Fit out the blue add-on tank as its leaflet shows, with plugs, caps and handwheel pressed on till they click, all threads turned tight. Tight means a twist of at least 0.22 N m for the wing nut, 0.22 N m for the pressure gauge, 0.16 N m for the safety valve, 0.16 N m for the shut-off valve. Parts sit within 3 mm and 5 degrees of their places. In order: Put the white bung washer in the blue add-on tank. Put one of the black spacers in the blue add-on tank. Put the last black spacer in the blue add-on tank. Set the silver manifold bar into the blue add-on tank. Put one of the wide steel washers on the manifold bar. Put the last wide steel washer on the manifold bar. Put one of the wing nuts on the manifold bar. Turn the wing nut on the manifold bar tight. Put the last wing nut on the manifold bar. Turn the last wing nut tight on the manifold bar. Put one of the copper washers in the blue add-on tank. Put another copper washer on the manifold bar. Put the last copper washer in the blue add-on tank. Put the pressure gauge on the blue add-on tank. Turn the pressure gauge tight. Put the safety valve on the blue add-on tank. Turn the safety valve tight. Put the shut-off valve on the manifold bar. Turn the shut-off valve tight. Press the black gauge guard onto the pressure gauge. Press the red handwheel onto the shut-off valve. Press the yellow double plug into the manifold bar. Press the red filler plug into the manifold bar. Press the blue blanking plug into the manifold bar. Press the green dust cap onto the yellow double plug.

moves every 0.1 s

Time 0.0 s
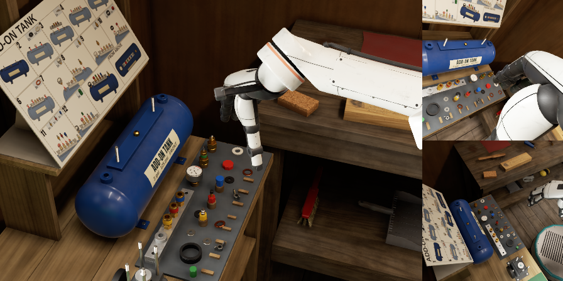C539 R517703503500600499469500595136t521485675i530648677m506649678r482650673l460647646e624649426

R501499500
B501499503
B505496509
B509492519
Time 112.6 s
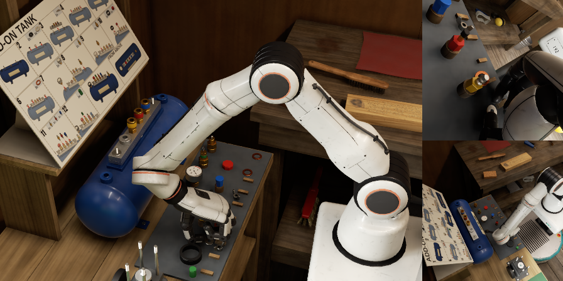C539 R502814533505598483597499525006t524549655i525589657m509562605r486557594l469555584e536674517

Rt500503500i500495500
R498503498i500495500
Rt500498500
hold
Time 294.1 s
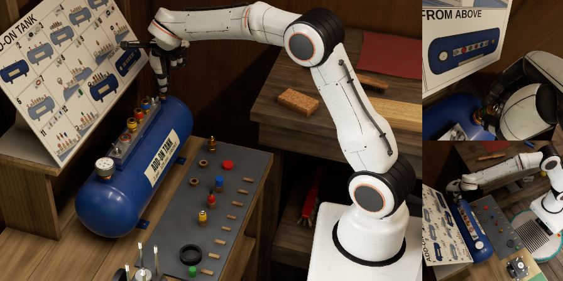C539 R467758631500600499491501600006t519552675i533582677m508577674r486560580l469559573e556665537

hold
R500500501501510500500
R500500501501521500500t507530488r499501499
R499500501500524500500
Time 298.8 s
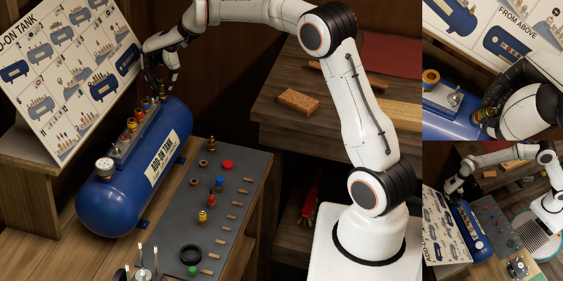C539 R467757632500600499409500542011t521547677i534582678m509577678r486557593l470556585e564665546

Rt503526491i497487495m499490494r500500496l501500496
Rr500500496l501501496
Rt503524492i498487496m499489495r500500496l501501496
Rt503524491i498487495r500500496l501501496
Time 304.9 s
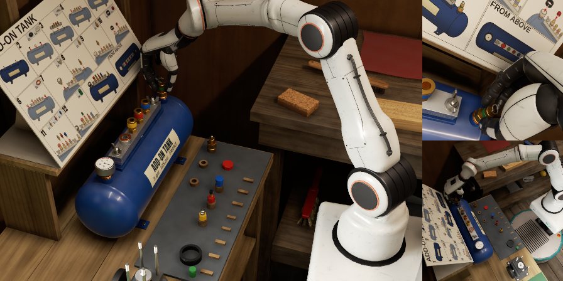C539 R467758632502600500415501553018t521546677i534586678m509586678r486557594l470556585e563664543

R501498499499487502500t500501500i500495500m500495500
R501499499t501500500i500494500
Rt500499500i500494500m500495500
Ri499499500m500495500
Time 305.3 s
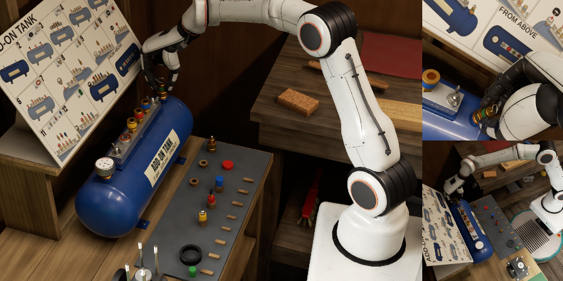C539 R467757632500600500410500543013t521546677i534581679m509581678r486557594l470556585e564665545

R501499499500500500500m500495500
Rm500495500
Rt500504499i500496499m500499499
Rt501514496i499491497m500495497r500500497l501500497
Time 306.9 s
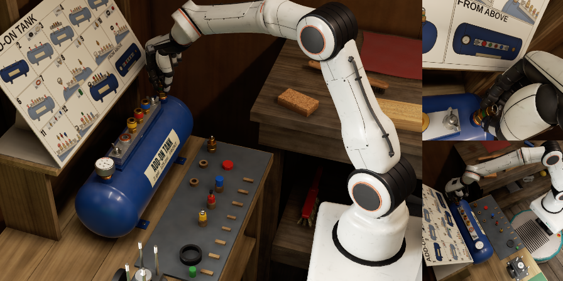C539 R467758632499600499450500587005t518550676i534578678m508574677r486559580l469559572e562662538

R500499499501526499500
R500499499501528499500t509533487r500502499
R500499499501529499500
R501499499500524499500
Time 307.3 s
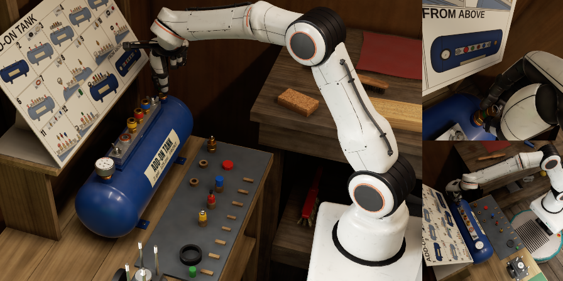C539 R467758631499600500489500599005t515550675i534577678m508576677r486561579l469559572e557664537

R501499499500512499500t513533487
hold
hold
R501499499500509500500t515533487m499485492
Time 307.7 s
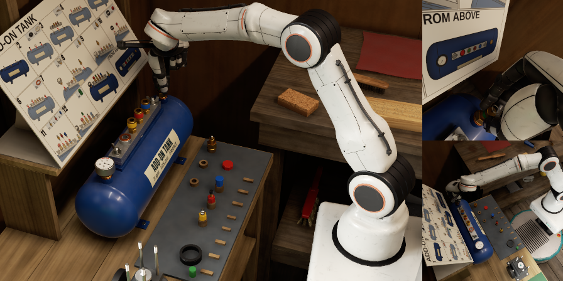C539 R467758631500600500497500600004t515551675i534577678m508576677r486561579l469559572e554666538

R501499499500518500500
R501499499500520500500t517533487
R501499499500520500500
R501499499500513499500
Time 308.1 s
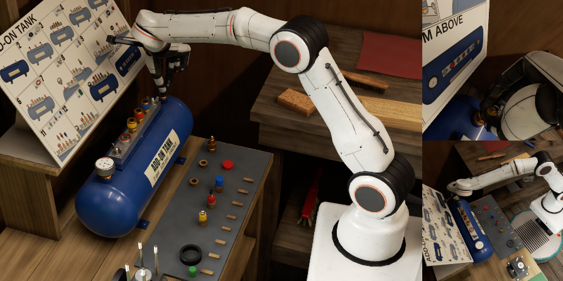C539 R467758631499600500524500597002t513552675i534576677m507576677r486561579l469559572e549670539

Rt520532488i495483493
hold
Rt521532487
R502499500499503500500
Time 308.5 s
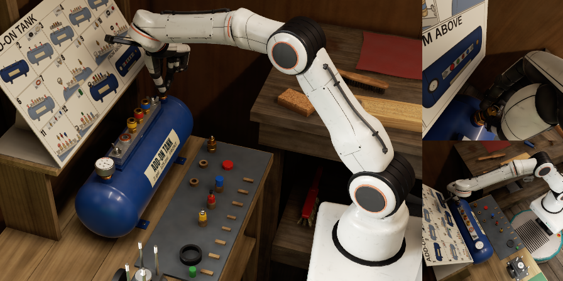C539 R467758631500600500526500597002t513552675i534576678m507576677r486561579l469559572e548671540

R502499499499510500500t522532487i495483492
R501499499500517500500
R501499499500521500500t524532487i495482492
R501499499500520499500
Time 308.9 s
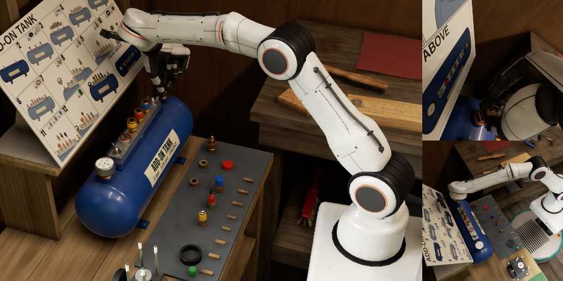C539 R467758631499600500548500588001t513553675i535575677m507576677r486561579l469559572e543676542

R501499499499513499500
hold
Rt526531486i494482491
hold
Rt516525491i495486494m500489494
Rt507508498i498495498m500496498
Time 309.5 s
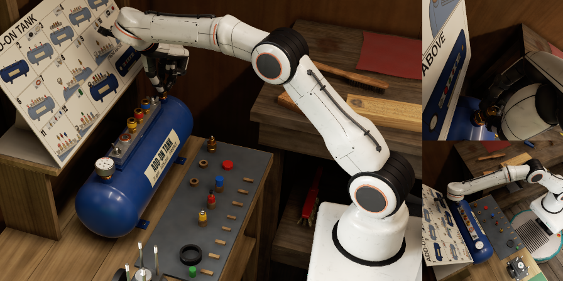C539 R467758631500600500554500584000t512553674i535575677m507576677r486561579l469559572e540680543

R501498500t500499500i500501500m500501500
R501497499t501498500i500502500m500501500
R501495499500501500500t501498500i500503500m500502500
R501487499t501498500i500502500m500503500
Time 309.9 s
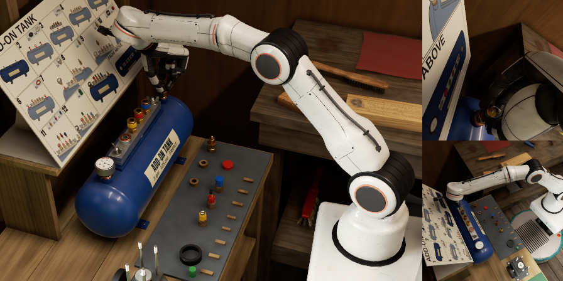C539 R467757631500600500554500584006t511550675i536577677m507578677r486561579l469559572e540680544

R502479498t503496500i500507500m500507500r500499502l500499502
R509477497t507492501i499511500m501511500r500500505
R517481496t507497502i498506501m502506501r500499506l501497507
R527499495500498500500t506495502i498507501m501507501r500495506l501498505
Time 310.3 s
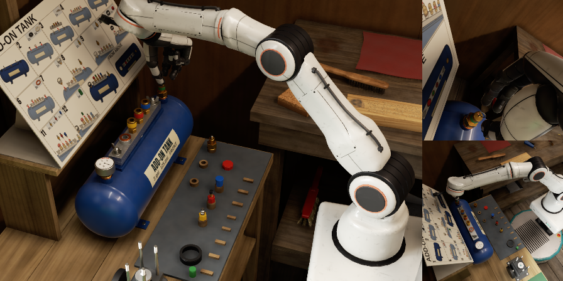C539 R470749631500600500555500584023t517543676i535587677m508588678r486561584l469557575e543676542

R536519493500497500500t503498501r500496506l501497505
R540532491500497500500t502498500m500503500r499500505l501499506
R541536491500496500500r500501505
R539538491500496499500t501500500r500500503l501500503
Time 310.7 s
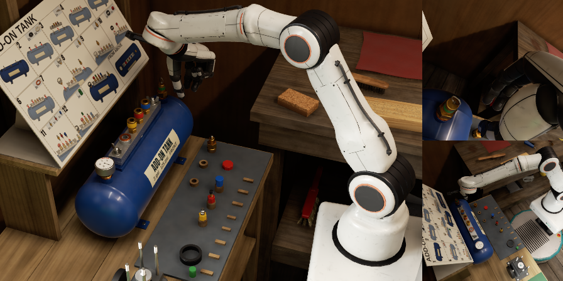C539 R487761628499600500550500587028t521542677i534591678m508591678r486558591l470555583e555665537

R536539493500496499500r500499502l500500502
R531542493500496500500r500500501
R526543494500497500500r500500501
R518539495500498500500
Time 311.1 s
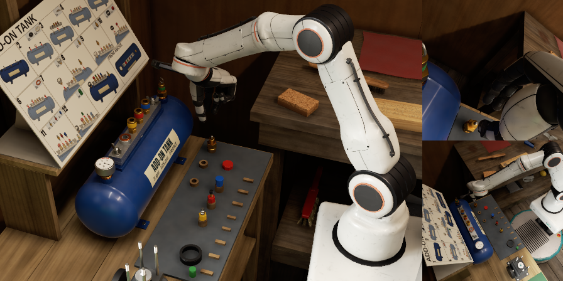C539 R501780626500600500544501590028t521542677i534591678m509591678r486557593l469555585e560662536

R511533497500498500500
R506526498
R503519499
R501509499
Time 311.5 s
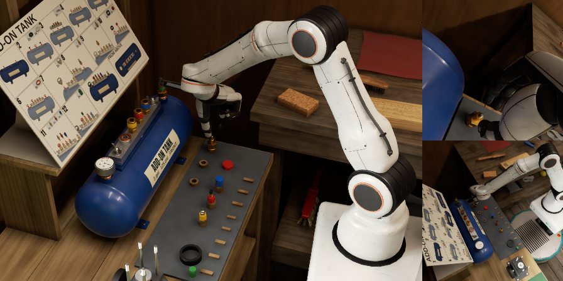C539 R504792625500600499543501590028t521542677i534591678m509591678r486557594l470555585e557665539

hold
R500499499
hold
hold
R501505499
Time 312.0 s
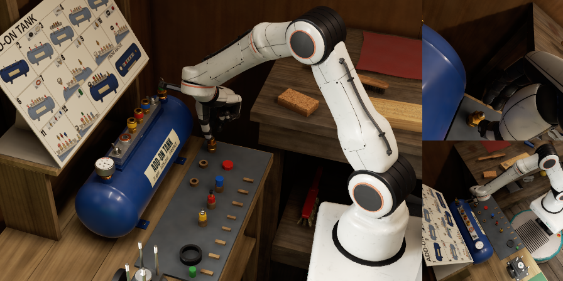C539 R503793625500600500543501590028t521542677i534591678m509591678r486557594l470555585e557665540

R500513499
R500516499
R501512498t500502500i500498500m500498500
R501510498t500505500i500495500m500495500
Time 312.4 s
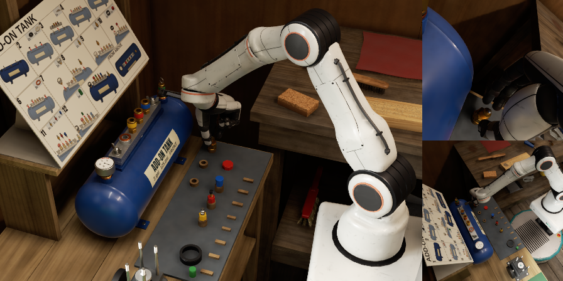C539 R503800625500600499543501590026t521543677i534590678m509590678r486557594l470555585e555667542

R501510499t500505500i500495500m500495500
R501506499t500505500i500494500m500494500
R501501499t500504500i500494500m500495500
Rt500504500i500500499m500494500
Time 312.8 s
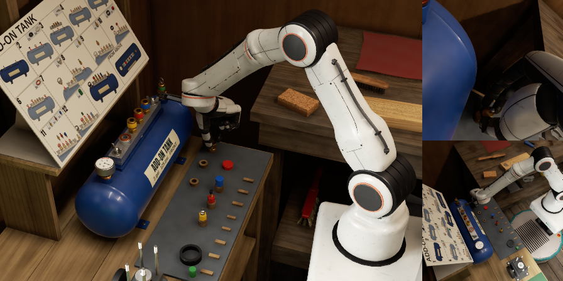C539 R503802625500600500543501590013t521548677i534583679m508583678r486557594l470555585e554669543

Rt500504500i500501500m500494500
Rt500502499i500497499m500499499
Rt501507497i499493499m500497497r500500498l501501498
Rt501508497m500496497r500500496l501501496
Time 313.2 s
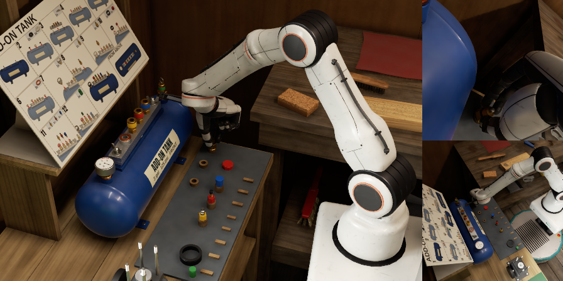C539 R503802625500600500543500590011t522550676i534582678m509582678r486557593l470556584e554669543

Rt501509498i499494499m500495498r500500496
Rt501509498r500500496l501501496
R500496499t501510497i499494498m500494497r500500496l501501496
R500492499t501512497i498493498m500493497r500500496
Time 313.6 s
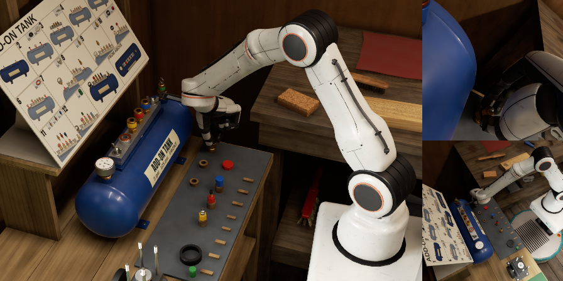C539 R503801625500600500543500590010t522551676i534582678m509582678r486557587l470557578e554668542

R500485499i498492498r500501496l500501497
R500480498500499500500t501513496i498492497m500492496r500501496l500501497
R499473497500498500500t501513496i498491497m500491496r500501496l500501497
R497466495500498500500
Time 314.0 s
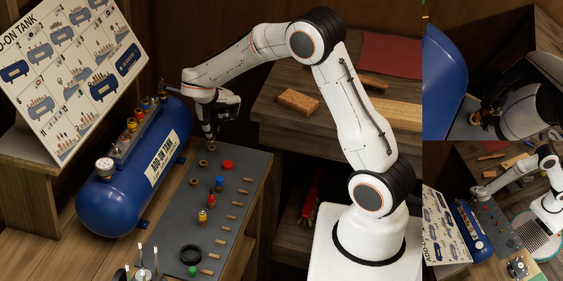C539 R503792624500600500541500591009t521551676i534581678m509582678r486558582l470558575e557665539

R493456491500496500500r499501497l500501498
R488450487500495500500
R482449482500494500500
R477452478500493499500t503513496r500502499l500501499
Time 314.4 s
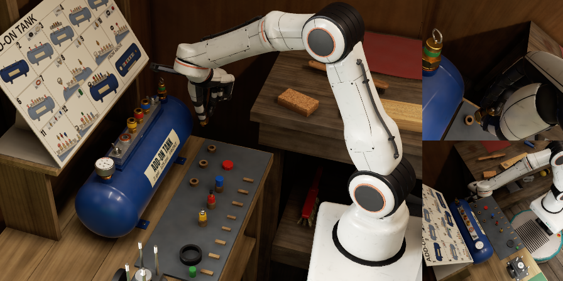C539 R496771618500600501533499594009t521551676i534581678m509582678r486559580l469559573e564659531

R473454474499492500500
R471457471499492500500
R468460468499492500500
R466464467499491500500
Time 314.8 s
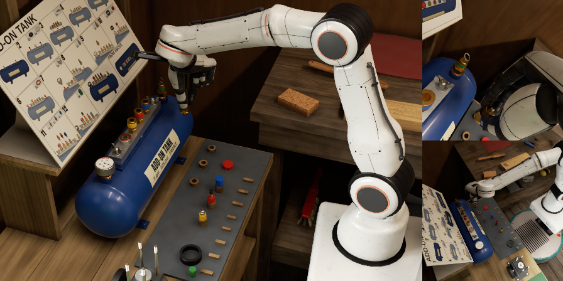C539 R483753606500600500522500598009t521551676i534581678m509582678r486560580l469560572e567656524

R464467465500491500500
R463469463500491500500
R462475463499492500500
R461479462499493501500
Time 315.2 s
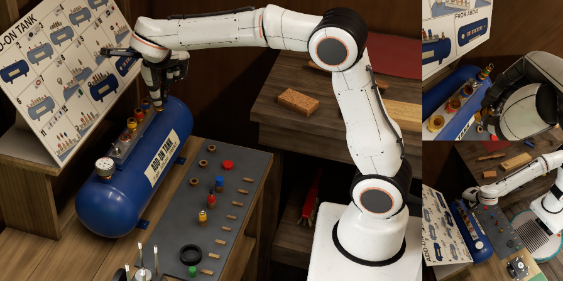C539 R466740590501600501509499600009t521551676i534581678m509582678r486560580l469560572e564656519

R461485462499493501500
R460491461499493500500
R466501467499495500500
R474511474499496501500
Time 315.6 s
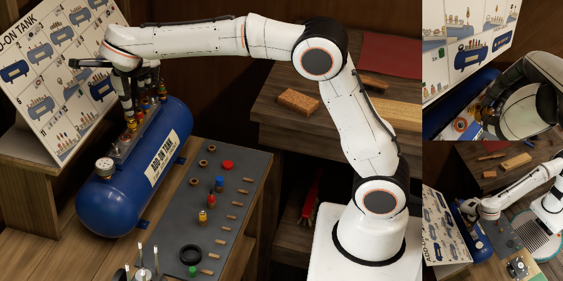C539 R450738575501600500501500600009t521551676i534581678m509582678r486560580l469560572e555659517

R485515484
R493514492
R499508497500499501500
R501503499
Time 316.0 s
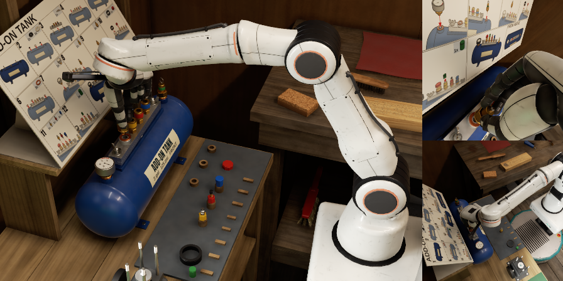C539 R447743572500600500499500600009t521551676i534581678m509582678r486560580l469560572e552661516

hold
hold
R501499498502500500500
R502500498505500500500
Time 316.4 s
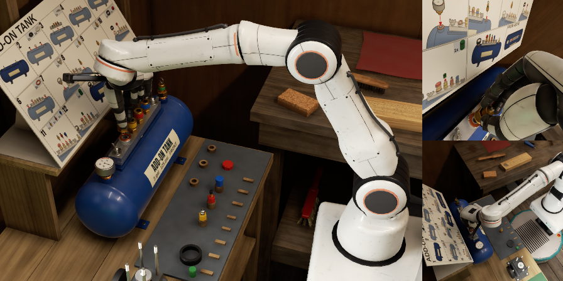C539 R447744572500600502499498600009t521551676i534581678m509582678r486560580l469560572e553661516

R502501498505500500500t504513496i498491497m499492497r499501499
R501502498504500500500
R501504498
R501506498
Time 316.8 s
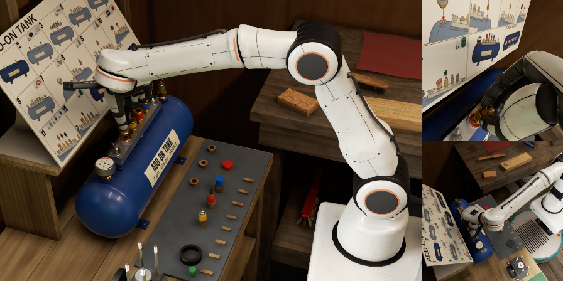C539 R447745572500600507499493600008t522551676i534581679m509581678r485561579l469560572e553661515

R501506499
R501506499
R501507499
R501507499
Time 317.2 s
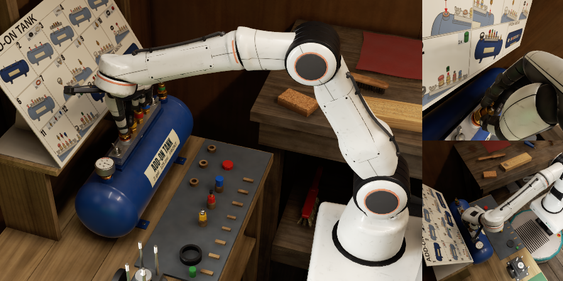C539 R447749572501600507499493600008t522551676i534581679m509580678r485561579l469560572e552661515

hold
Rm500495498
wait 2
R500501498500508500500
R500501498500516500500
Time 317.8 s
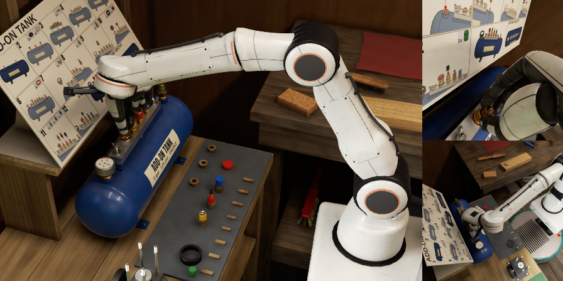C539 R447749572501600507503493600009t522551676i534581678m509580678r485561579l469560572e550662515

R500500498500520500500
R500500499499518500500t502510497i499493497m500496498
R500500500496511501500t501504499i500498499m500499499
R500500502493504502500t500499500i500501500m500501500
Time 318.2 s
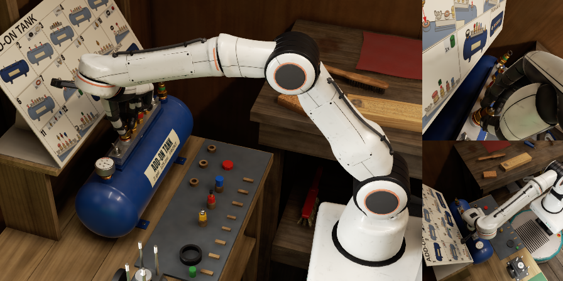C539 R447749572502600504528495596009t521550676i534581678m509581678r485561579l469560572e543667516

R501500502495500502500t501499500i499502500m500501500
R499500502t501498500i500503500m500502500
R489499503i500504500m500503500
R480499504t502497499i500505500m500504500
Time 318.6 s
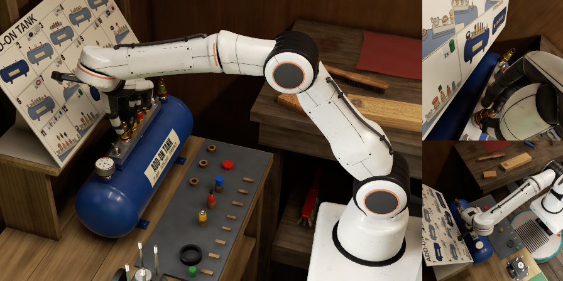C539 R445749573500600500528500596016t520547677i534584678m509584679r485561579l469560572e541669518

R483500494m500503500
R494501484t500499500i500503500m500503500r500498503l501498503
R505499484r500498506l501497504
R512500489
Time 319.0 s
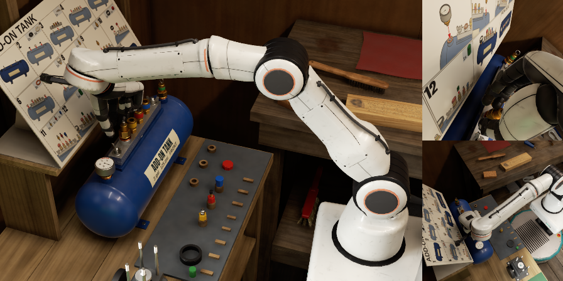C539 R441748571500600501527499596025t522545676i534588678m510595680r486559582l469558575e539671517

R516501491m499491497l500499502
R517502490m499489496r500500502l501500502
R516502490m499487495
R516501491m499486495l501500501
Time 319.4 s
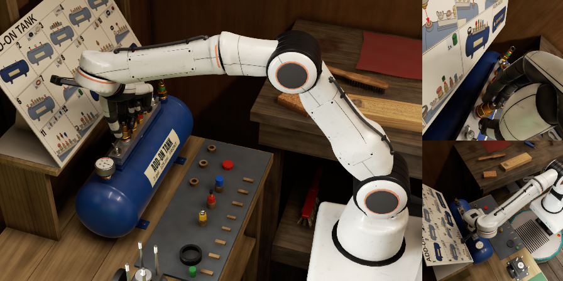C539 R447748569499600501527499596026t522546676i535593679m509592679r486559586l469557578e544666516

R517501491i498494499m499488496
R517501493i497488498m500500501
R514499503i497486497m500505502
R509498513i498488497
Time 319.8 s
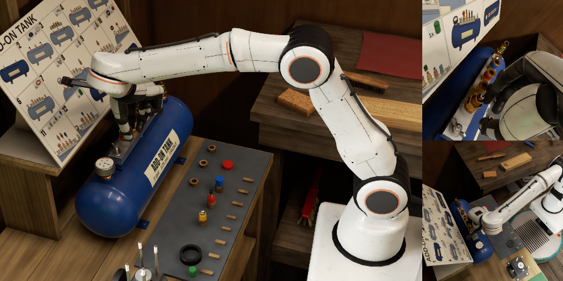C539 R453748568500600500528500596019t521546676i533587678m508584677r486559586l469557578e549662515

R493498515i499496499r500499501l500500501
R476498511i500502501m501501501r500500503l500500502
R469501507i501504501r500498504l501498504
R473503503r500498504l501498504
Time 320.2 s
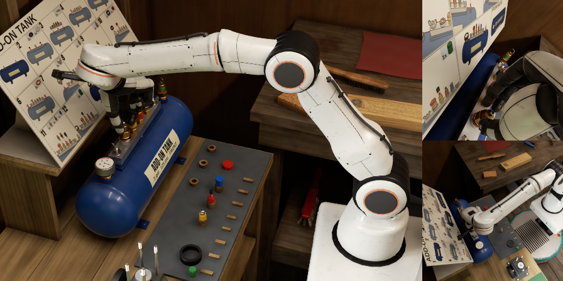C539 R445748573501600500528500596020t521545676i533585678m509587678r486558589l469556580e541669518

R484502493r500500503l501500502
R495501483r500500503l501500502
R505499484m500500499
R512500489
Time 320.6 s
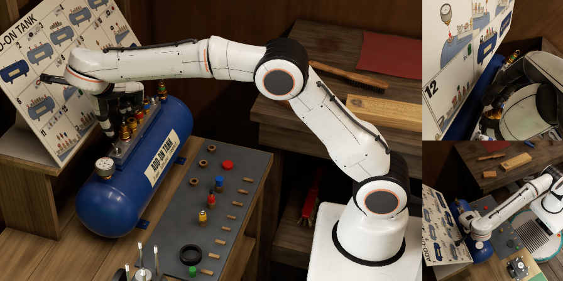C539 R441749570500600501527499596024t521546676i534587678m510595681r486557593l470555584e538671517

R516501491m498490496
R517502491m498487496
R516502491m498485495
R516501491m499485495
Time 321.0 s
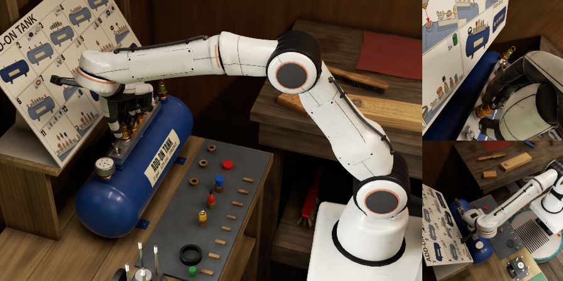C539 R447749569499600501527499596025t521546676i535591679m509592680r486557593l470555584e544666516

R518501490i498495499m499487495
R518502493i497489498m500499500
R515500502i497486497m501505502
R509498513i497487497m501506503
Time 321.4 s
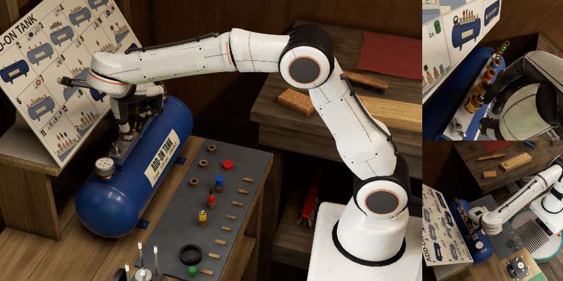C539 R453749568500600500528500596018t521546676i534587678m508583676r486557593l470555584e549662515

R492497515i499495498
R478497511i500502500m500502500l500500501
R483499504i501505501m500501500
R495500500
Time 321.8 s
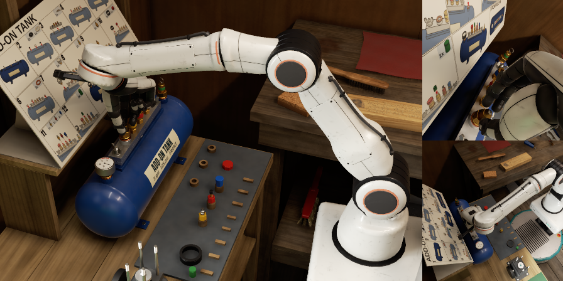C539 R447748573501600499528500596020t521545677i533585677m509587678r486557593l470555585e543667518

hold
hold
R489501502
R478503502
